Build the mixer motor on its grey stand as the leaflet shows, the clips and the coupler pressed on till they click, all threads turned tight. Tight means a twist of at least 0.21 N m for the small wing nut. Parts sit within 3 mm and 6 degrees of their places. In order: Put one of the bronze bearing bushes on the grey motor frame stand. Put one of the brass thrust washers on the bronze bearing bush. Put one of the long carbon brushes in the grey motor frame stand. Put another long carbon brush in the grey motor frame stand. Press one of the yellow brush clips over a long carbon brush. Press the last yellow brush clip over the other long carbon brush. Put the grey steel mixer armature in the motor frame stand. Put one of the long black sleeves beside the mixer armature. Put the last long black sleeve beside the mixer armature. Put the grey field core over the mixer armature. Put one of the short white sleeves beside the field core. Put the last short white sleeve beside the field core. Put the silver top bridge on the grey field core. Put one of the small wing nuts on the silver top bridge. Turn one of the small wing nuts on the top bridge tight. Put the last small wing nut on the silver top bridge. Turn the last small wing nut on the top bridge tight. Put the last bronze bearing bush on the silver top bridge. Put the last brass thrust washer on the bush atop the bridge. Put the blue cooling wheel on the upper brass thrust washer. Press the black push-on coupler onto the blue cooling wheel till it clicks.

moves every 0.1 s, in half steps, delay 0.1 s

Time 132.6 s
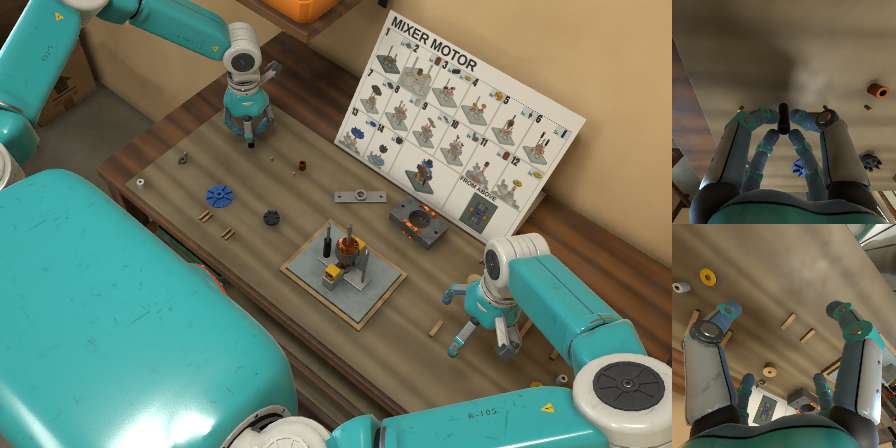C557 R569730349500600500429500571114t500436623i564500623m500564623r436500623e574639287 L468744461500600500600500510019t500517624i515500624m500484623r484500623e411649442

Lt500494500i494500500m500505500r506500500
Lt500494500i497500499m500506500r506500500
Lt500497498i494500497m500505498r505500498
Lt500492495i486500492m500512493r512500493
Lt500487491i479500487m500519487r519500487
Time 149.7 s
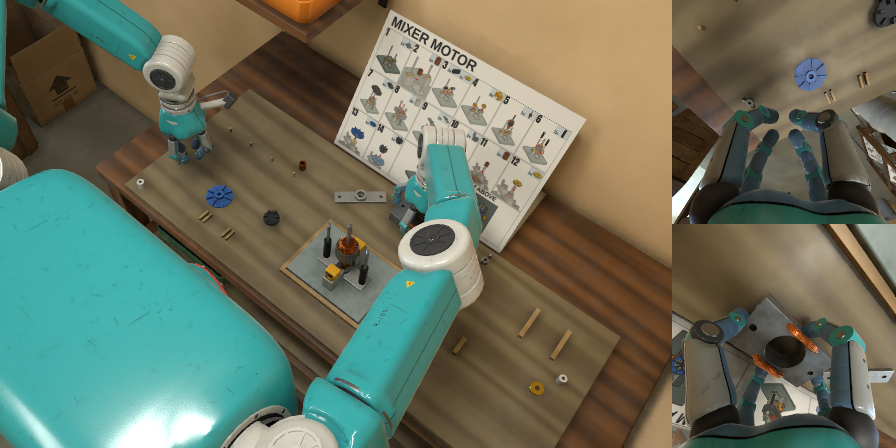C557 R554749413500600500429501570095t500446623i534500622m500555623r469500622e543672345 L443730435500600500591500458021t500517623i517500623m500483623r483500623e384634439

Rt500541490
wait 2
R497474497
R493450496
R480426486501498498500e529426480
R462412471e534406471
R455406463500496500500e531410469
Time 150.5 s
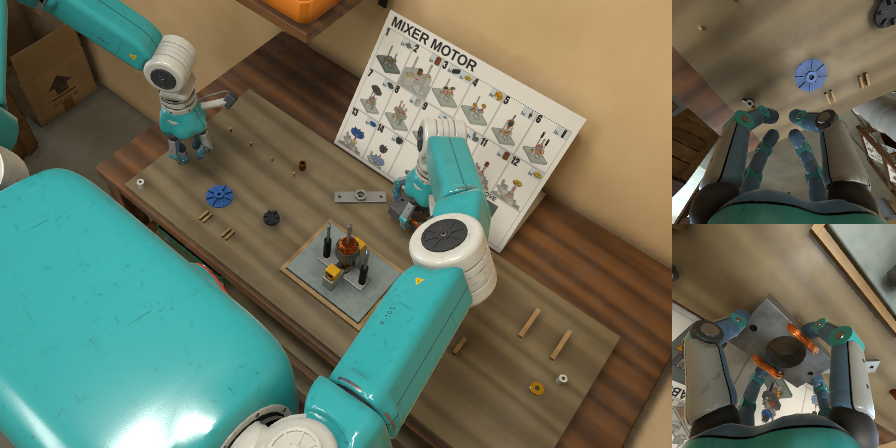C557 R552742412500600500428500570095t500446623i534500622m500555623r469500622e546665343 L443730435500600500591500458021t500517623i517500623m500483623r483500623e384634439

R454410465e521422471
R452414464499496502500e514428470
R451414465500496500500e508432471
R452414464500496500500e504436473
R451414462500496500500e500436472
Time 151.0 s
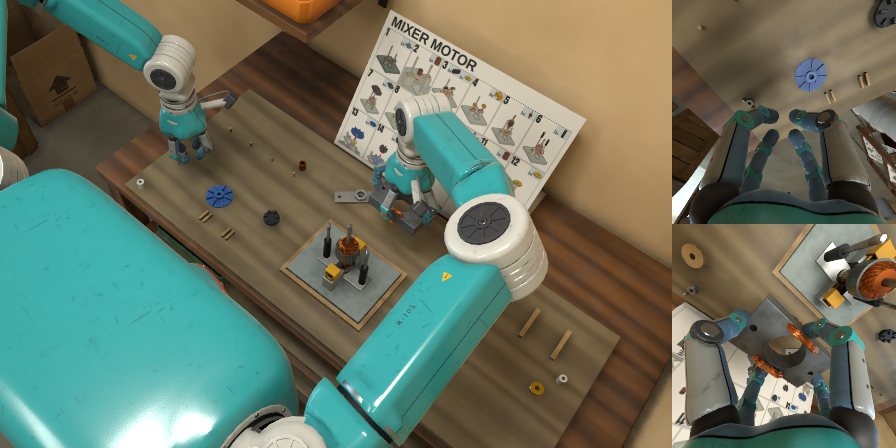C557 R540720402501600500426500567095t500446623i534500622m500555623r469500622e552643334 L443730435500600500591500458021t500517623i517500623m500483623r483500623e384634439

R448420463499496502500e497442472
R443428459499496502500e496448473
R434448451500496500500e495454475
R429474447500496500500e492464481
R449500461e495484493
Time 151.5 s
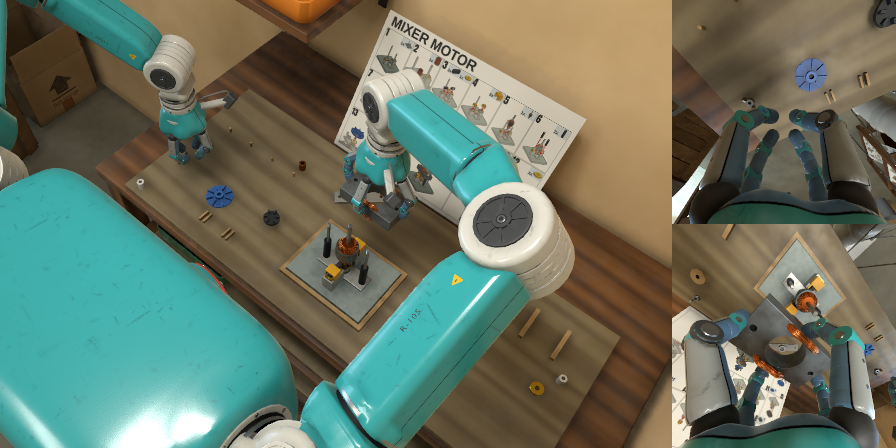C557 R525702392500600500424500565095t500446623i534500622m500555623r469500622e551628327 L443730435500600500591500458021t500517623i517500623m500483623r483500623e384634439

R474514481500498500500i455501472r543501472e499500502
R492514494e500504503
Ri455501472r543501472
Ri455501472r543501472
Ri455501472r543501472
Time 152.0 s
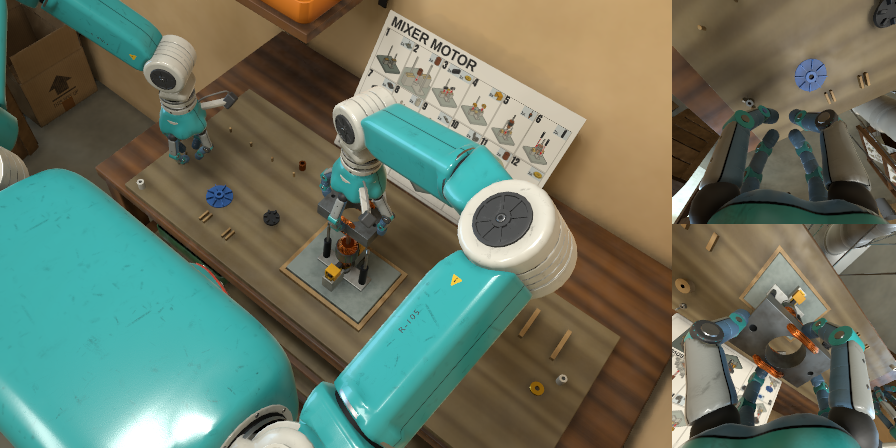C557 R518705387500600500423500563095t500446623i534500622m500555623r469500622e550627327 L443730435500600500591500458021t500517623i517500623m500483623r483500623e384634439

R497492497i455502472m500446483r543502472
Ri455502472r543502472
Ri455502472r543502472
Ri455502472r543502472
Ri455502472r543502472
Ri455502472r543502472
Ri455502472r543502472
Ri455502472r543502472
Ri455502472r543502472
R498496496i455502472r543502472
R498502496i455502472r543502472
R498508496i455502472r543502472
